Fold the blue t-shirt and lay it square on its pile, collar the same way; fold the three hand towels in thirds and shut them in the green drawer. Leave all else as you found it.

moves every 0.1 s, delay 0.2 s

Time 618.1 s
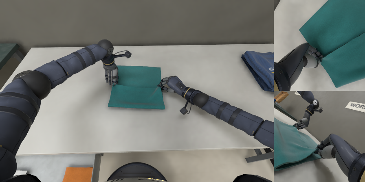C555 R535640362448571549449429549000t518543624i521555627m504548626r488547621l472549609e617595269 L469641366497582442497442418000t517450621i524442626m505450623r487450622l472449609e421575311 E500554

Rt502537478i498474488
R502499501t501525487i499485493m500497496r499507501l498506501 L499500503t501486492i496514494m500500499r500495500l499495501
R505499502t498499497i500504499m500512499r499514501l498514501 L498499507500501500500t499510501i498498498m499487501r500489500l499487501
R509499504500500499500t497479500i500511498m500525501r499523501l499521501 L498498511501501499500t498527504i498487499m499480502r500480500l501483500
R512499505499501498500t496476500i500517499m500520500r500517500l501517500 L498497512502500499500t499531504i499486499m500481502r501484500l501484500
R513497505498502498500t497477501i500516499m500515499r501509499 L497495513503500500500t499527503i499487500m500486501l501491500
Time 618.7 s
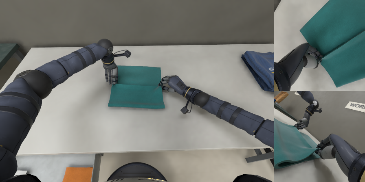C555 R536640362449571549449429549000t518543623i521558626m504555625r487556622l471558610e617595269 L468641368497582442496442418000t516452620i522439626m504444623r487443622l471440610e422575311 E500554

R513497504498502498500t499491500i500508500m500505499r501506499l502506499 L497494512503500500500t500510500i500495500m500495500r500494500l500493499
R513496505499503498500t500499501m500502500l501504499 L498494511503500500500t500501500l500496499
R511495506498503498500 L498494511503500500500i500501500
R508494506497504498500m500499500 L498494510504500500500
R506493508496505497500 L499493510505500500500
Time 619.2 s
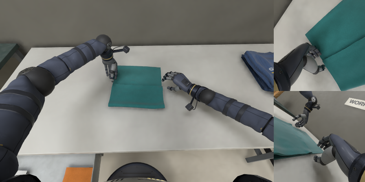C555 R543638365453574549448433553039t515520624i521573625m504573625r487573622l473574609e620590270 L467638375498584446496446416038t515480624i521427625m504427625r487427622l472426609e425573312 E500554

R505492509495506496500 L500491509505500500500
R504490509495506496500 L500490508505500500500
R503488510496506496500 L500490508506500500500
R502487511496506496500 L500491508505500499500
R501490509496505497500 L501493505504500499500
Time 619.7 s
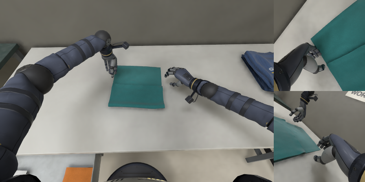C555 R547634370463580546450441563037t515521625i521573625m504573625r488573622l473575609e622586272 L466634381498589454496454411037t515479624i521427625m504427625r487427622l472425609e424571313 E500554

R500493506498503498500 L501495504503500500500
R500497503 L501497502
R500498501
hold
hold
